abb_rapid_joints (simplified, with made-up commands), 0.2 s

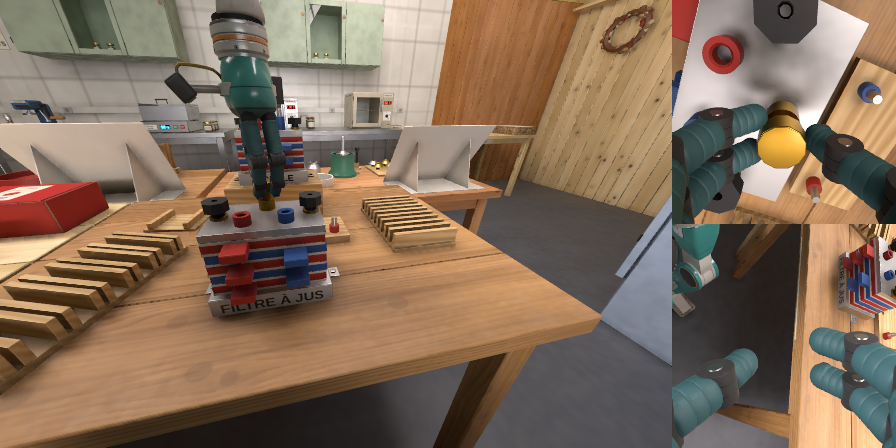R joints 33 50 21 125 -61 110 -173, 296 -224 281, -10 73 -68, 55 61 57, 30, tips 0 -24 145, 12 23 147, -12 23 146. L joints 122 79 -120 114 -73 63 107, 421 286 162, 0 0 -100, 52 86 0, 22, tips 0 20 146, 12 -18 147, -12 -19 147. Torso joints 474. Base. Head 28 27. Camera 189 43 256, 79 42 -45, 47 -88 0
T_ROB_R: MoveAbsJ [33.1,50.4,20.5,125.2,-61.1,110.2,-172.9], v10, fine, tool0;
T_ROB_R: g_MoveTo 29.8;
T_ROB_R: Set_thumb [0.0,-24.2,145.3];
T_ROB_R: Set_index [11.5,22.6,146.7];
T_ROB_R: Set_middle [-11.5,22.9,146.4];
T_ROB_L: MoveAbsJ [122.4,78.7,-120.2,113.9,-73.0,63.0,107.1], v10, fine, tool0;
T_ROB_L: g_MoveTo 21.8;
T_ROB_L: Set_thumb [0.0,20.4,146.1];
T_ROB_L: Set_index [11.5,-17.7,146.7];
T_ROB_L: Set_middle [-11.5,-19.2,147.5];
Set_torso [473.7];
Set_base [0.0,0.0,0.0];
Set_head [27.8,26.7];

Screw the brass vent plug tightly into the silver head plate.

T_ROB_R: g_MoveTo 30.0;
T_ROB_R: Set_thumb [0.0,-23.7,145.3];
T_ROB_R: Set_index [11.5,22.7,146.7];
T_ROB_R: Set_middle [-11.5,22.9,146.3];
T_ROB_L: MoveAbsJ [122.4,78.8,-120.1,113.9,-73.0,63.2,107.0], v10, fine, tool0;
T_ROB_L: g_MoveTo 3.3;
T_ROB_L: Set_thumb [0.0,-5.8,132.6];
T_ROB_L: Set_index [11.5,0.2,138.7];
T_ROB_L: Set_middle [-11.5,0.7,138.4];
Set_head [27.6,26.5];
